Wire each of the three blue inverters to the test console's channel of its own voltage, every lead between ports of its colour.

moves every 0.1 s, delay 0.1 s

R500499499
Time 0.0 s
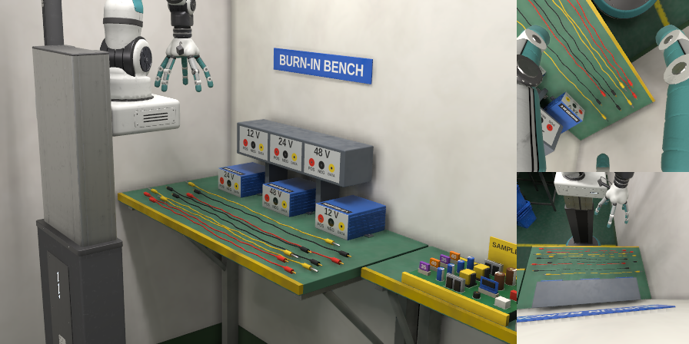C515 R443581814500600500441500581158t500410647i585472647m553573647r447573647l415472647e417464732

B503504501
B512514502
B522526504
B528534505
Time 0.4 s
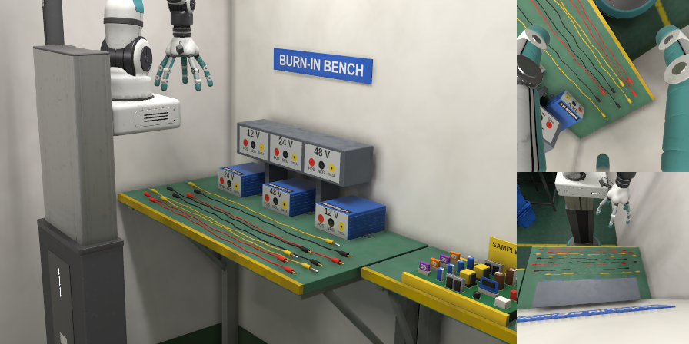C515 R443580818500600501441500581158t500410647i585472647m553573647r447573647l415472647e417464736

R501502505 B528535506
B523529505
B514517503
hold
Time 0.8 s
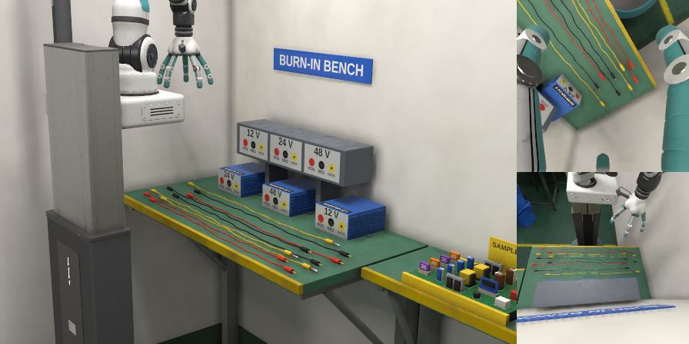C515 R442582840500600499439501580158t500410647i585472647m553573647r447573647l415472647e418464754

hold
hold
hold
hold
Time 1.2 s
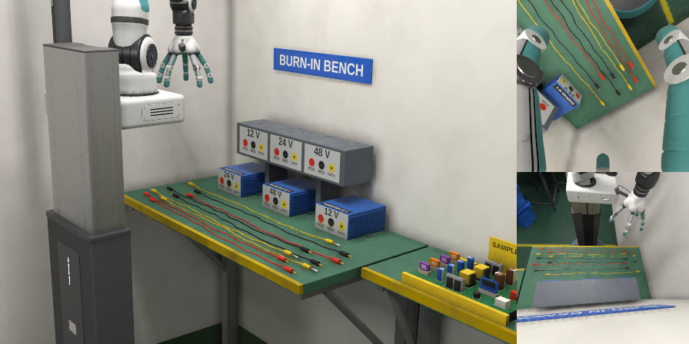C515 R443581837500600500439500580158t500410647i585472647m553573647r447573647l415472647e417464755

hold
hold
hold
R502506503502503500500t500501500i499500500m499499500r501499500l501500500
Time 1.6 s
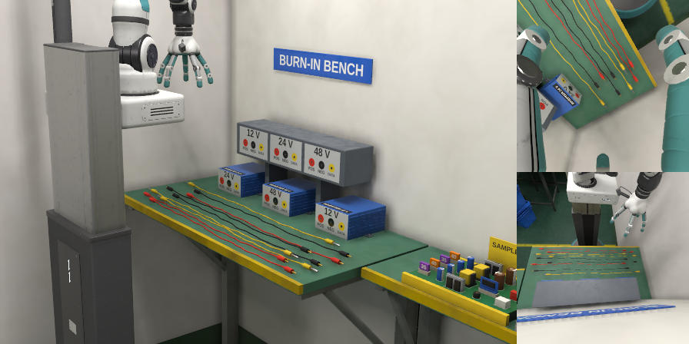C515 R443581838500600500439500579158t500410647i585472647m553573647r447573647l415472647e418464756

R503513510503506499500t500505500i495502500m497496500r503496500l505502500
R505519515504509499500t500508500i492503500m495494500r505494500l508503500
R506523517506511499500t500510500i491503500m494492500r506492500l509503500
R506525518507512499500t500510500i491503500m494492500r506492500l509503500
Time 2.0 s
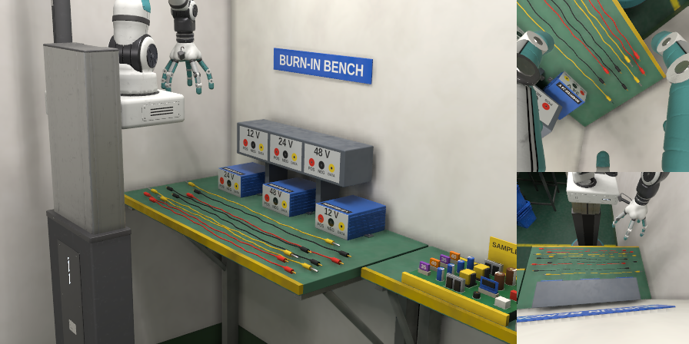C515 R444588844501600505448497585151t500417647i579475647m549567647r451567647l421475647e419465761

R506525517507513499500t500508500i490503500m494491500r506491500l510503500
R506525516507513499500t500506500i490503500m494491500r506491500l510503500
R506524515507513500500t500505500i490503500m494491500r506491500l510503500
R506523514507513500500t500506500i490503500m494491500r506491500l510503500
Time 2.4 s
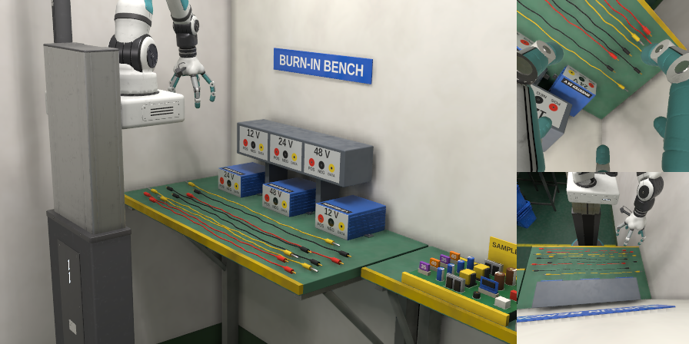C515 R447600852504599514466488593126t500427647i567478647m541557647r459557647l433478647e422467771

R506522513507514500500t500507500i490503500m494491500r506491500l510503500
R506520512507514501500t500508500i490503500m493491500r507491500l510503500
R506519511507513501500t500508500i489504500m493491500r507491500l511504500
R506519510507513501500t500508500i489504500m493491500r507491500l511504500
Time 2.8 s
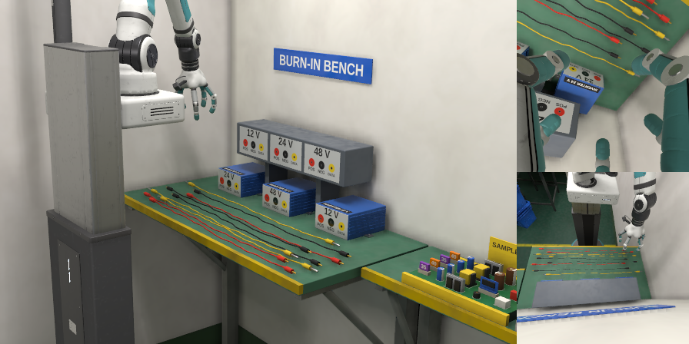C515 R450610859507597522486479597103t500436647i555482647m534546647r466546647l445482647e425471780

R505518509506514502500t500508500i489504500m493491500r507491500l511504500
R505517508506514502500t500508500i489504500m493490500r507490500l511504500
R506516508507513502500t500509500i489504500m493490500r507490500l511504500
R506515507507513503500t500510500i489503500m493490500r507490500l511503500
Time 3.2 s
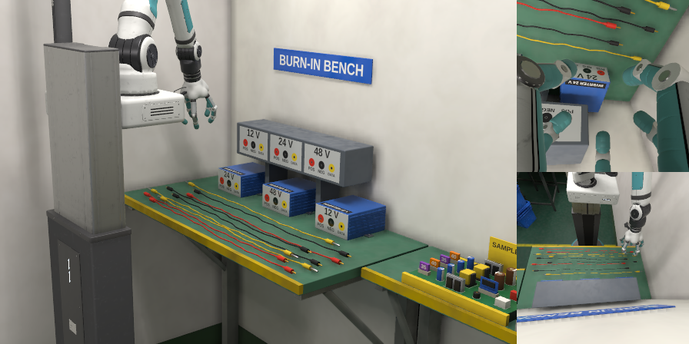C515 R452618864510595530508470595078t500446647i542487647m525535647r475535647l458487647e428475788

R505514506506513503500t500511500i489503500m493490500r507490500l511503500
R505513505506513503500t500511499i488503499m493490499r507490499l512503499
R505513505506513503500t500511499i488504499m493490499r507490499l512504499
R506512505506513504500t500511500i489504500m496495500r504495500l511504500
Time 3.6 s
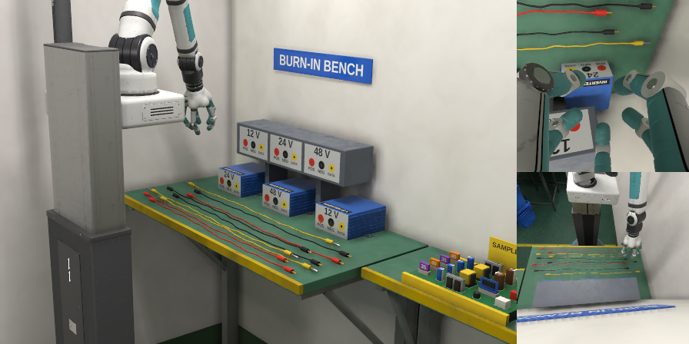C515 R455625868512593536528462588050t500459647i529490647m517523647r483523647l471490647e430479793

R506512504506513504500t500512500i495502500m497496500r503496500l505502500
R505511504507513504500t500511500i496501500m498497500r502497500l504501500
R506511504507513504500t500509500m499499500r501499500
R506514506508511505500t500505497i489504495m493490495r507491495l511504495
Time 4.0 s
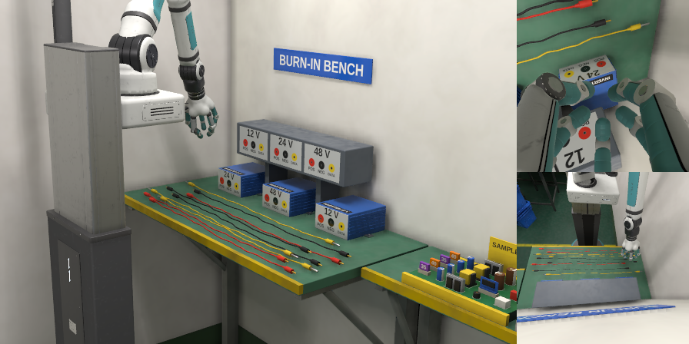C515 R457630871515590542548456576032t500474647i521493647m513518647r487518647l479493647e433483798

R505517508509510506500t500501500i499500500m499499500r501499500l501500500
R502517509510508507500t500502501
R498515508510507509500t500505498i495502497m497496497r503495497l505502497
R495512506508507511500t500500501i502499501m501502501r499502501l498499501
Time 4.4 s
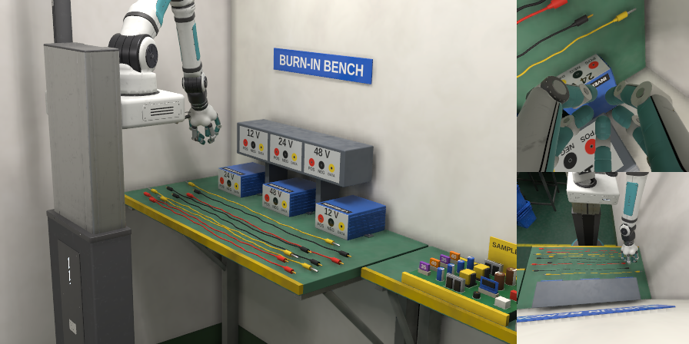C515 R459638875512585552562453563025t500477646i518494646m511516646r489516646l482494646e437490804

R494510506507507511500t500501500i501500500m500501500r499500500l499500500
R494509505506506512500i505499502m503504502r497504502l495499502
R493508503505506513500t500501500i503499501l497499501
R493507501504506514500
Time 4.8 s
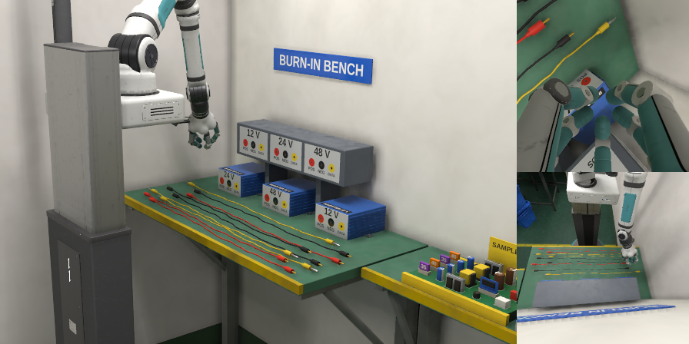C515 R456643878503581559576460551025t500479646i519494646m511516646r488516646l481494646e440496809

R493505501503505514500
R494504500502505514500
R494503499501506513500
R494503498500506513500
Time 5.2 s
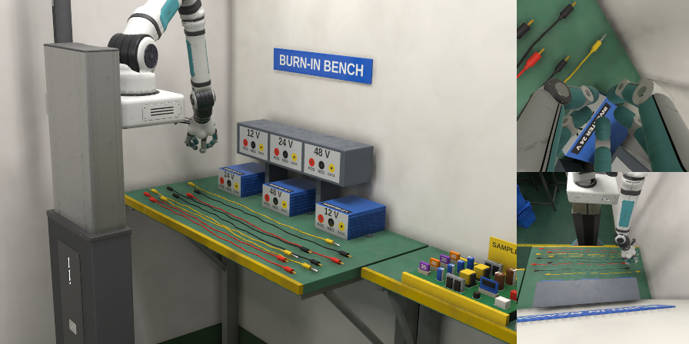C515 R453645879492578562587475543026t500479646i520493646m512517646r488517646l480493646e444499810

R496502498499506514500
R498501497499507514500
R498501497498507513500
R499500496496507513500
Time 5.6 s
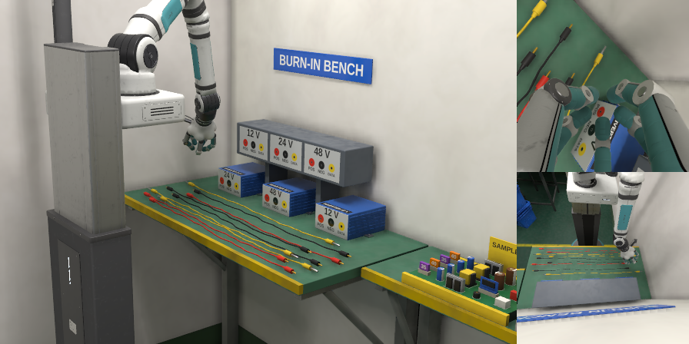C515 R451646879482576562594495534026t500479646i520493646m512517646r488517646l480493646e447502811

R501500495496507512500
R502499496496506511500
R503499496496506509500
R503498496497505507500
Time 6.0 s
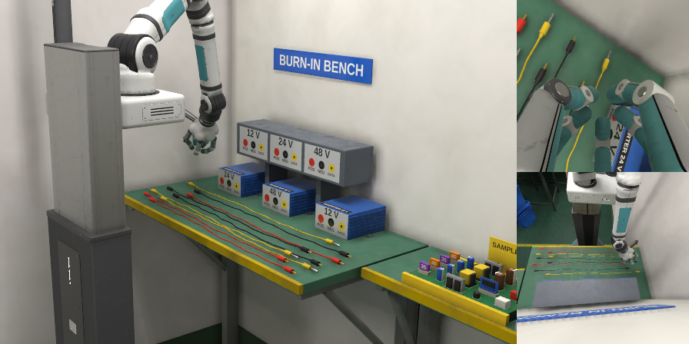C515 R451647878475576560596513524026t500479646i520493646m512517646r488517646l480493646e450503810

R502498497497504505500
R501499498
hold
hold
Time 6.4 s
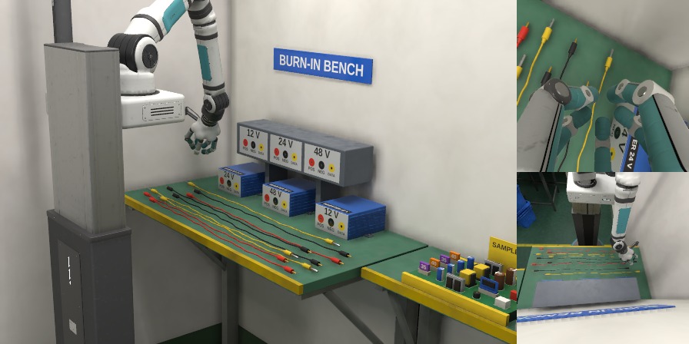C515 R452647877473577558596520518026t500479646i520493646m512517646r488517646l480493646e451503809

hold
hold
hold
R500497498
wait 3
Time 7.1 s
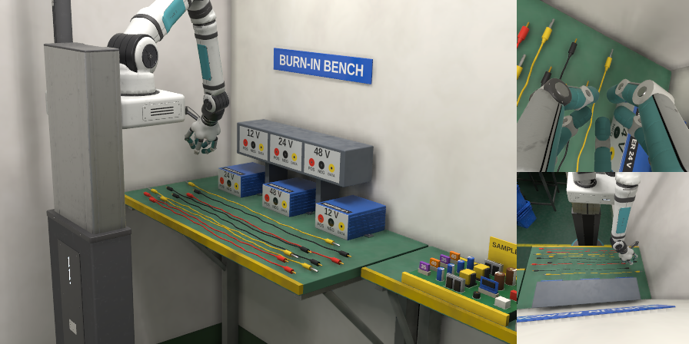C515 R452646877473577558596520519026t500479646i520493646m512517646r488517646l480493646e451503809

R499506503500498500500
R499514509500497500500
R499522516500496500500
R498528521501495500500
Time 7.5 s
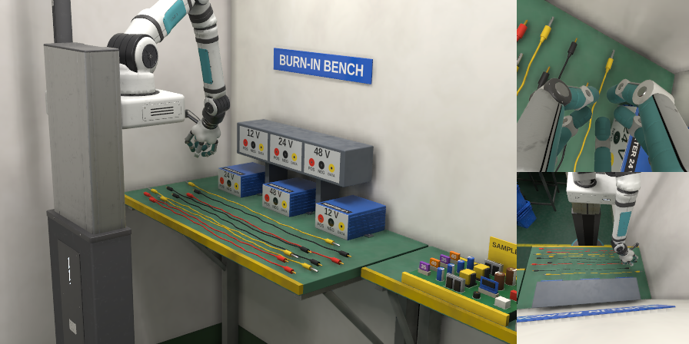C515 R452651880471577557596520522026t500479646i520493646m512517646r488517646l480493646e452506811

R498532523501494500500
R498533524500493500500
R499531523500493500500
R499527519500495500500
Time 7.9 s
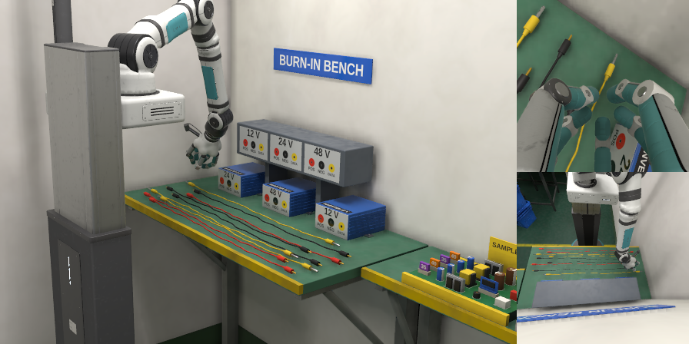C515 R451666891465577554593520531026t500479646i520493646m512517646r488517646l480493646e453522819

R499520514501496500500
R499513510501497500500
R500506504
R500500500
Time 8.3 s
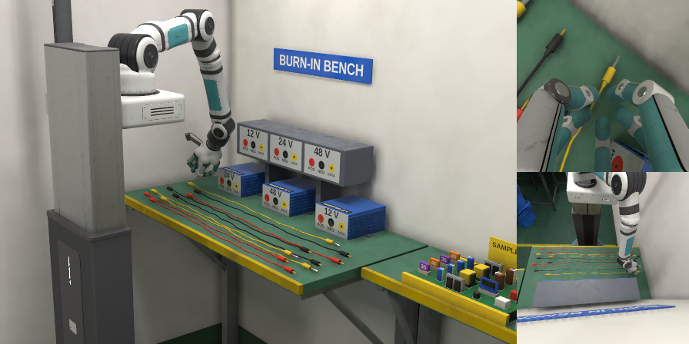C515 R450674897462576552591520537026t500479646i520493646m512517646r488517646l480493646e453535823

hold
hold
R497500504
R493502511
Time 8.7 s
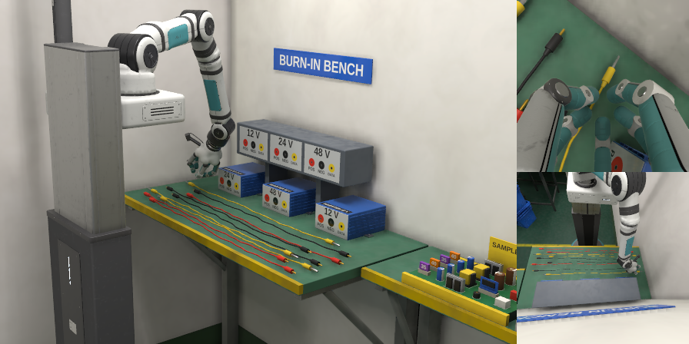C515 R450674897462576552591520537026t500479646i520493646m512517646r488517646l480493646e453535823

R490505516
R489508518
R489514518
R490518517
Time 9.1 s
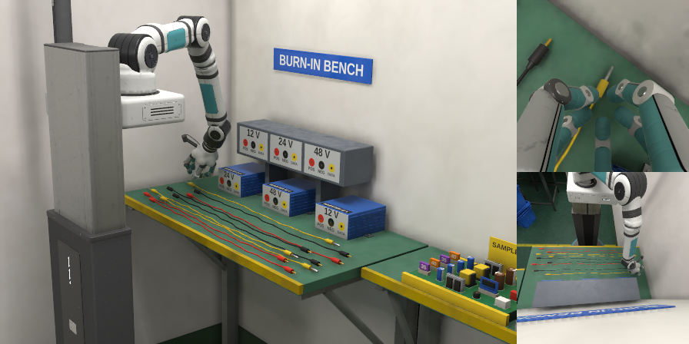C515 R446678905462576552591520537026t500479646i520493646m512517646r488517646l480493646e450540825

R493519511
R496518506
R498514502
R499509500
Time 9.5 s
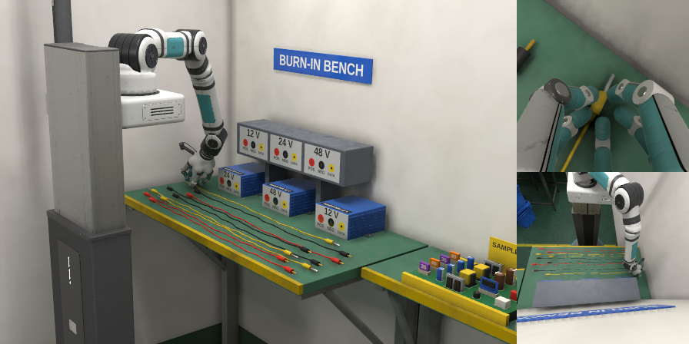C515 R443686910462576552591520537026t500479646i520493646m512517646r488517646l480493646e447551827

R500504499
hold
Rr499501501
Rl498501501
Rt500501500i499500500m500499500l499501501
R500500498t500504500i496501500m498496500r501498501l503502501
R500501497t500508500i492503500m495494500r503495501l506503501
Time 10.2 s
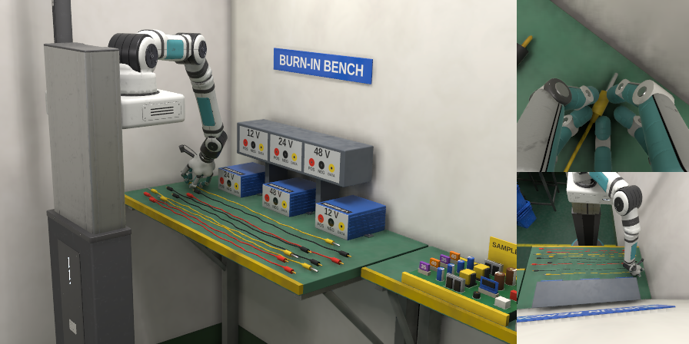C515 R443688910462576552591520536025t500480646i520493646m512517646r489516646l482493646e447554827

R501501497t500504500i496502500m497497500r502497501l503502500
R501501497t500504500i495502500m497496500r498501500l498501500
R500501497t500501500i499500500m499499500r499499500l501502500
Rt500503498i495501497m497496497r502495497l505504497
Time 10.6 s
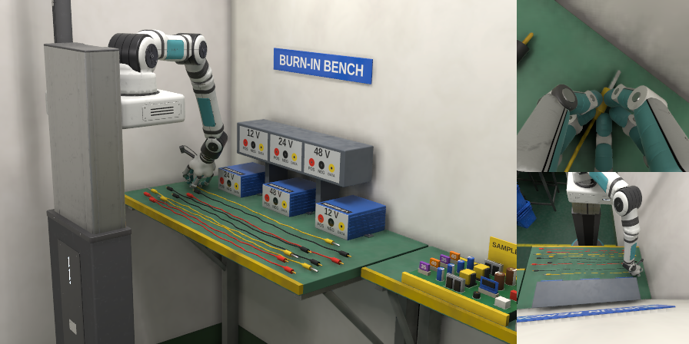C515 R444689910462576552591520537014t500486646i514496647m509512646r492513646l486493646e448554827

R500498497t500504498i493502496m496495496r503493497l507505497
R500493498t500504498m496495497r503493497l507505497
R500487499t500501500i498501500m499499500r501496499l503503499
R500484499t500502499i497501499m498498499r501495498l505504498
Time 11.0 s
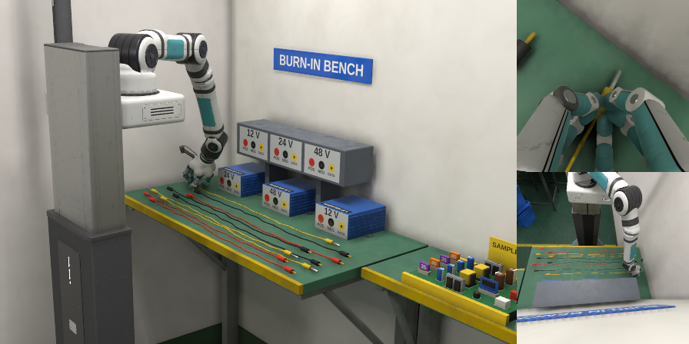C515 R444688909462576552591520536009t500488645i510497645m507509645r494512645l488494646e448553827

R500483498t500503498i495502497m497496497r502493496l506504496
R500483499m497496497r503493496
R499489499l506504496
hold
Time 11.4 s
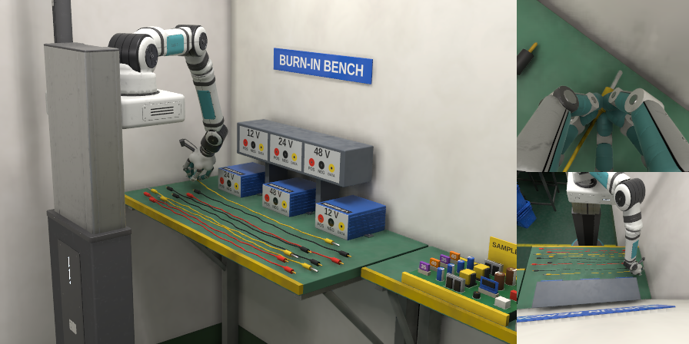C515 R444681909462576552591520536009t500488645i510497645m506509645r494512645l489494646e448546827

Rt500503499r502493497
hold
R500498498
R503494494500503500500
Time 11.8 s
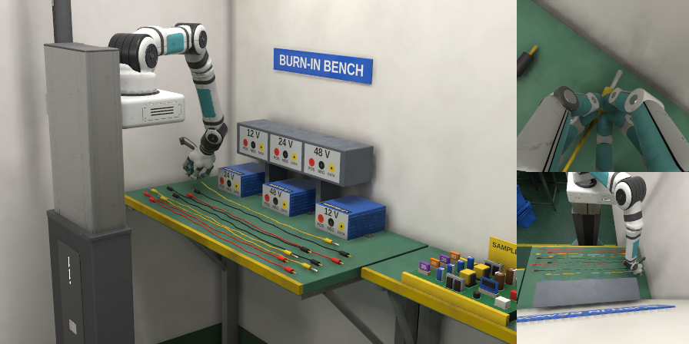C515 R444681910462576552591520537008t500489645i510497645m506509645r494512646l489494646e448546827

R506488489500507500500
R510483482500511500500
R514482473500515500500
R518483464500517499500
